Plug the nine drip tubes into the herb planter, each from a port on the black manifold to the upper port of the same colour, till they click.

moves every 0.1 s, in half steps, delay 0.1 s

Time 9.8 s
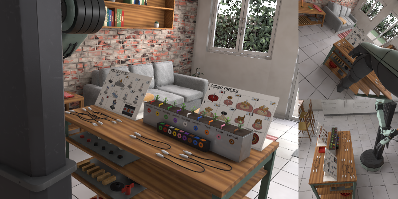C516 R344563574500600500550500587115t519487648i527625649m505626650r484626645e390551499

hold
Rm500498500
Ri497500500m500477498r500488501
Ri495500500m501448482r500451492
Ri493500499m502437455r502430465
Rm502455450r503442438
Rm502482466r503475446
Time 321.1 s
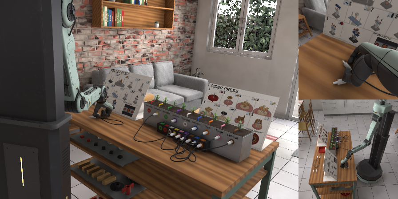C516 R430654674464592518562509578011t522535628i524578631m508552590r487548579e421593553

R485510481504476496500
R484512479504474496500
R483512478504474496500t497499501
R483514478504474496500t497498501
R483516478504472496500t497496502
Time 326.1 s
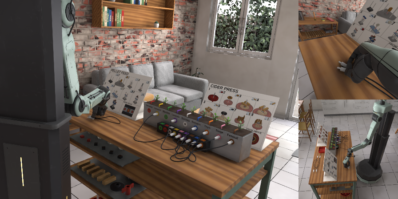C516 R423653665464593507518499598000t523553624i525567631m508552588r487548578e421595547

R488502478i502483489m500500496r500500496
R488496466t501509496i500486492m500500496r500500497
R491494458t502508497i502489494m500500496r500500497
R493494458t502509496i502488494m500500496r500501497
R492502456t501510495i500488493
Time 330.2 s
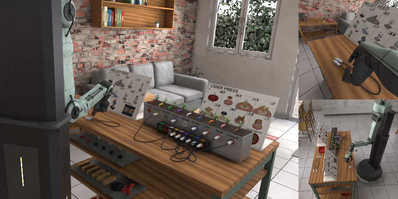C516 R430641647465594506519500598012t522535628i523578630m508553590r487548580e419597533

R544530515491506483500
R553536517490508479500
R547542515490508479500
R534542511493506485500
R518536504497502492500
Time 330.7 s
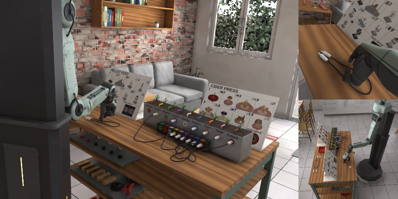C516 R442651651480598500525506597012t522535628i523578630m508553590r487548580e421596540

R506526500
R500514500
hold
R499506499
Ri499501501
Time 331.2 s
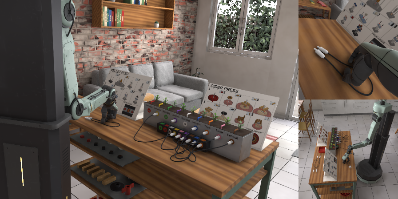C516 R443655651482598500525504597011t522535628i524577629m508553590r487548580e421596540

Ri500500501
Rt500503500i500497501
Rt500504500
Rt500504500i500496501
Rt500503500i500496501
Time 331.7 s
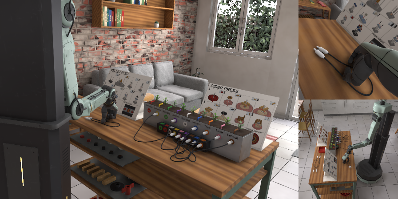C516 R443655652482598500525504597006t522538628i524574630m508553590r487548580e421596540

hold
Rt500502500i500496501
Rt500502500i500496501
Rt500503500i500496501
Rt500504500i500496501
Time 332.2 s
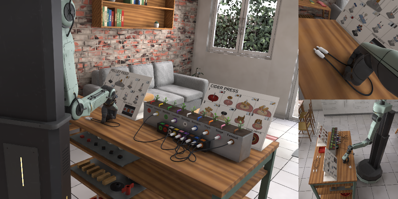C516 R443654651482598500525504597000t522542628i525568630m508553590r487548580e421596540

Rt500504500i500496500
Rt500504500i500496500
Rt500504500
Ri500496500
Rt500503501
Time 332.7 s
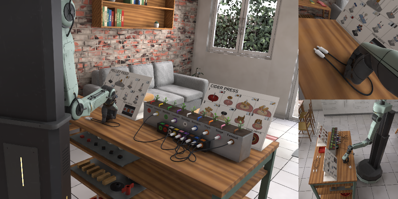C516 R443654651482598500525504597000t522546629i525563631m508553590r487548580e421596540

Rt500504500i500499500
Rt501507497i501494497m500500498r500500499
Rt502514492i503487492m500499496r500500496
Rt503519488i504481487
Rm500500496r500500496
Ri504482488m500500496r500500497
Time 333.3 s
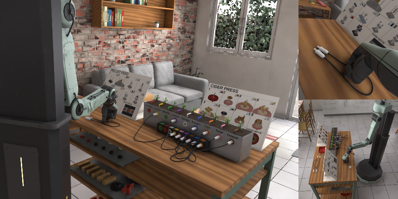C516 R443654651482598500525505597000t522547629i525563631m508552585r487548575e421596540

Rm500500496r500500497
Rm500500496r500501497
R499506501499502499500m500500496r500501497
R503498506500508500500m500500496r500501497
R509492514500516500500m500500497r500501497
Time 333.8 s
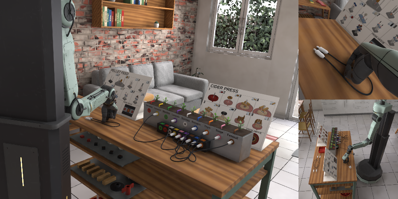C516 R444654652482598501528505596000t522547629i525563631m508552579r487550570e421596540

R512490522503532500500t503520487i504482487m500501498
R515494525504544498500t503518489i504483489m500501498r500501498
R517500522504548496500t502516490i503485490m500501498r500502498
R517504522504548496500t503518489i504483489m500501499
R517506519503542497500t503520487i504481487
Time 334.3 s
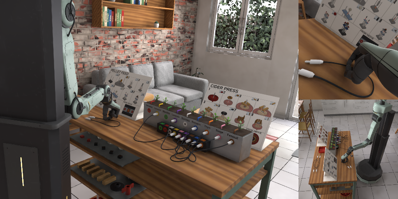C516 R448653658486598510563501578000t522547629i525563631m508554575r487552567e420596543

R515506517503534497500
R509502508503518497500t503521487
R501500501t503519488i504483488
Rt502517490i503484489
Rt502513492i503488492m500500499
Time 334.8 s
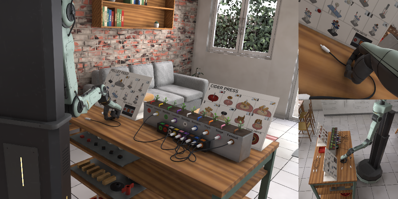C516 R450654661489598513574499567000t522547630i525562631m508554576r487552567e420595545

Rt502511494i502490494
hold
R499502499
Rm500500501
hold
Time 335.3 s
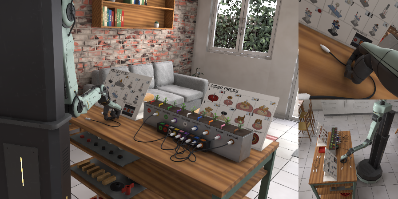C516 R450654661489598513574499567000t522547630i525563632m508554575r487552567e420595545

hold
Rr500500501
Rt501504497i501498496m500499503r500498503
Rt501491500i499512499m500498508r500498506
Rt500484498i497522499m500499508r500497509
Rt500481502i497521501m499500507r500499507
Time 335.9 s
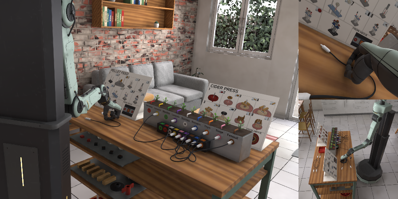C516 R450654661489598513574499567000t523543629i525569630m508552581r487550572e420595545

Rt499486500m499500507r500499506
Rt500494500
Rt500496500m500500503
Rt500499500r500500501
hold
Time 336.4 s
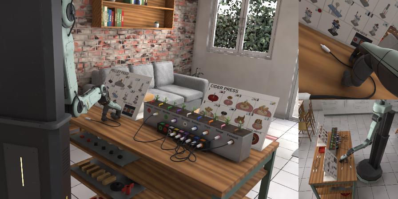C516 R450654661489598513574499567024t522527629i522586631m508552589r487549580e420595545

Rt500501500
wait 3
R500498500
R500486500
R497472500
R490460504500498503500
R476458510503496506500
R461468518507492507500
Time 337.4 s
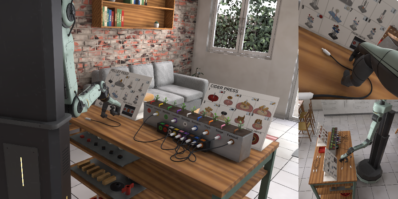C516 R447646662487598514573500568024t522527629i522586631m508552589r487549580e420595545

R448482522509488508500
R451488522507488507500
R462492519506490506500
R475494512504494507500
R483496506503496506500
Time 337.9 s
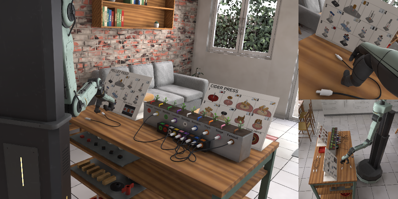C516 R436643667479596519566500575024t522527629i522586631m508552589r487549580e419595546

R492498503
hold
hold
hold
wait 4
R503500506501508501500t500503500i500496500
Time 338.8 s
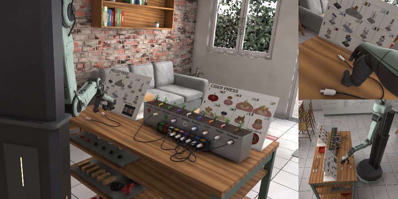C516 R434643667478596519566500575024t522527629i522586631m508552589r487549580e419595546

R509500511503518503500t500505500i501495500
R512500517503528503500i501495500
R512502520504534501500t500503500i501495500
R510502518504532501500
R509502514503526503500t500502500
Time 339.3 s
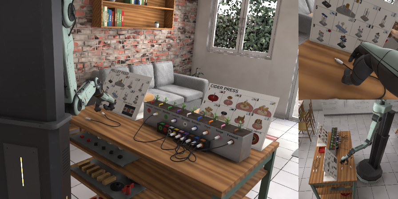C516 R437643672481595527581500559015t522532629i523579631m508552589r487549580e418594550

R507500513503518500500t500502500
R504500507503512500500t500499499i500498499
R501500501t500503498i500495498m500500497r500500498
R500500500500502500500t500499500i499500500m500501500r500499500
Rt500502500i500499500m500500499r500500499
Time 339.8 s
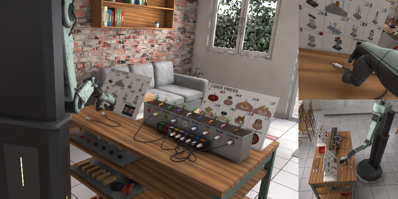C516 R438643674484594531588500548010t522534628i524575630m508552588r487549579e417594552

Rt500500501i500503501m500500502r500500501
R500500503
R497506511499502499500
R492514523496502499500
R489522534494504497500
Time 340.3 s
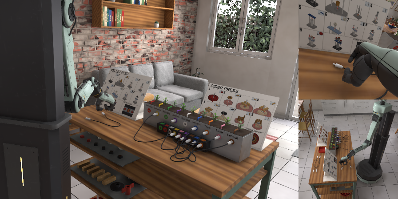C516 R438644675485594530588500547012t522535629i524578631m508552590r487548579e417593556

R487530540494504497500
R491534530
R496534513499502499500
R499528501
R500520500
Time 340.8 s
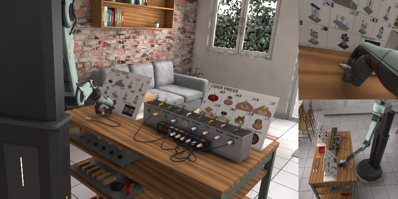C516 R436653683487595527590500544012t522535629i524578631m508552590r487548580e416589564

R500512500
hold
hold
Rt500503500i500496500
Rt500505500i500495500
Ri500495500
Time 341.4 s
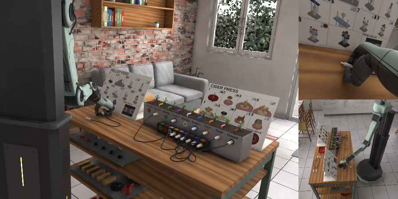C516 R436654683487595527590500544009t523536628i524576630m508552590r487548580e416589565

Ri501495500
Ri501495500
Ri500495500
Rt499502501i500495500
Rt500501500i500498499
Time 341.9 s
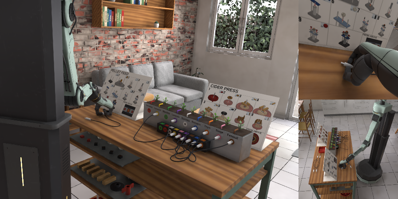C516 R436654683487595527590500544002t523540628i524569631m508552590r487548580e416589565

Rt501509496i502492495m500500497r500500497
Rt502516492i503486491m500500496r500500496
Rt502517491i503484490m500500496
Rt502518491i503483490m500500496r500500497
Ri503483491m500500496r500500497
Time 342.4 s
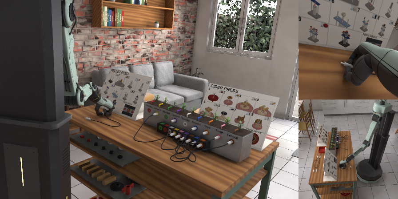C516 R436655683487595527590500544000t523542627i526567629m508552585r487548576e416589565

Rm500500496r500500497
Rm500500496r500501497
R501492499m500500496r500501497
R501474499
R511452497t502515493i503487493m500501497r500501497
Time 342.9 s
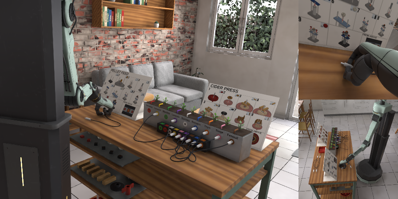C516 R436653682487595527590500544000t522542628i525566630m508553579r487549571e416589564

R531438488497500497500t501510495i502491495m500501497r500501497
R549430481497500494500t501509496i501492496
R560424477496502493500t501511495i500490495m500501499r500502499
R564422473496502493500t502513493i501489493
R564420470498504493500t503515492i503487492
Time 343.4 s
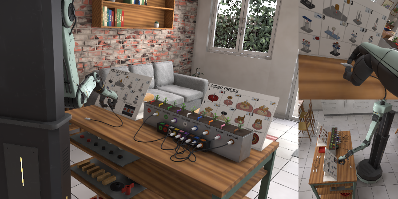C516 R448634678491596525590497544000t522541628i525567630m508554575r487551567e419591561

R564422467498506493500t503517491i503485491
R564422465498506493500t503519490i503484490
R564424462500506494500
R564424462500508494500t503520490i502482490
R563426458500510494500
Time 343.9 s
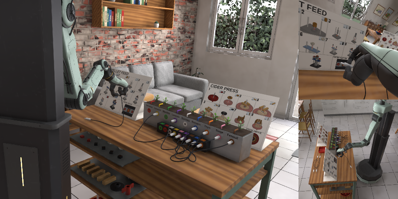C516 R466613668498597526592492539000t522542628i525567630m508554575r487552567e424591559

R563426455500512494500
R560428449501514493500
R557430444501516493500
R552438437503520491500
R546444425503524489500
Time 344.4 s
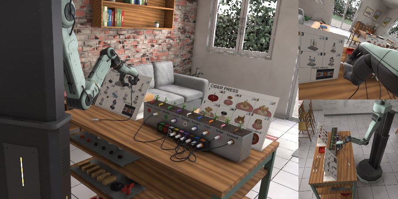C516 R483593654507596527595486527000t522542629i525567631m508554575r487552567e428591558

R532464414500532486500
R515490406497542483500
R502516402497548483500
R501534404495548485500
R514540408495548487500
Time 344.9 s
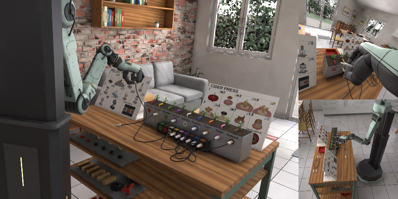C516 R490589629529593521596473492000t522542629i525567631m508554575r487552567e422595547

R535538414497546492500
R558534422500544494500
R573528432503540497500
R581536444506536500500
R581550459507534501500
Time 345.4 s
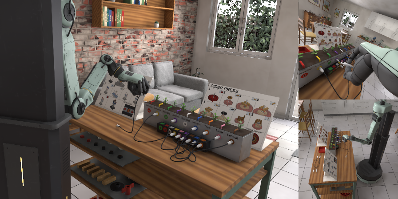C516 R504598607539592509583468455000t522542629i525567631m508554575r487552567e424596542

R572568474508534500500
R556584487508530500500
R542596499508526500500
R528602508508522500500
R519604509506516500500
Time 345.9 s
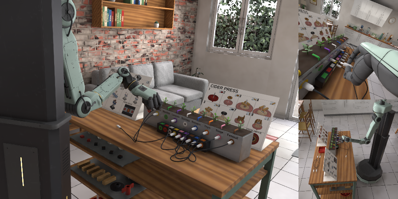C516 R520620603540592505567474431000t522542629i525567631m508554575r487552567e430594547

R514606508503508500500
R521594495501504499500
R536570477
R545544468
R540524469
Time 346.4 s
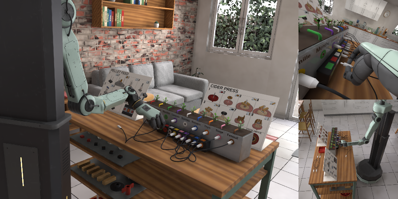C516 R528644600541591504562475426000t522542629i525567631m508554575r487552567e433593548

R529510478
R517504488i504481488
R508502494t502519490i503482489
Rt502514493i503486492m500500499r499500499
Rt501510496i502490495
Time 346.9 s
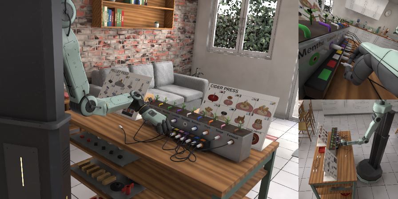C516 R534647596541591504563475426000t522542629i525567631m508554575r487552567e435593547

hold
hold
Rm500500501
hold
hold
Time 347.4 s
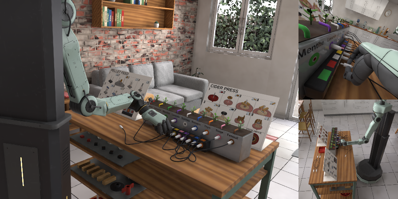C516 R534647596541591504563475426000t522541629i525567631m508554575r486552566e435593547

hold
R507500504499502501500
R511500508497504503500
R511502508497504503500
R509502508t502512494i502488493r501500501
